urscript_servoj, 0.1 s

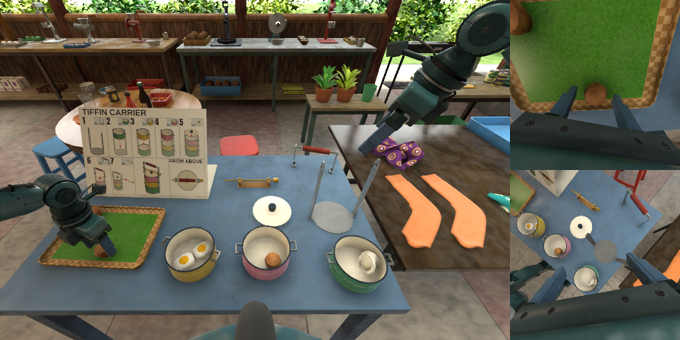R joints 102 59 -84 97 103 -82 -11, 508 -250 1150, 24 31 -92, 78 -63 -1, 110. L joints 76 68 -102 92 84 -67 6, 428 412 854, -2 0 -100, -33 -95 0, 64. Torso joints 448. Base. Head 0 40. Camera 114 0 1386, 77 0 -64, 0 -100 0
servoj([1.7785, 1.0261, -1.4716, 1.6974, 1.8003, -1.4376, -0.1876]) # right
rq_move(0) # right
servoj([1.3312, 1.1950, -1.7763, 1.6072, 1.4637, -1.1678, 0.1112]) # left
rq_move(108) # left
set_torso([0.448])
set_base([0.000, 0.000, 0.0000])
set_head([0.0013, 0.6983])

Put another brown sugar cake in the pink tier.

servoj([1.2993, 1.1783, -1.7807, 1.5821, 1.4536, -1.1297, 0.1088]) # left
set_base([0.000, 0.000, 0.0002])
set_head([0.0029, 0.6977])
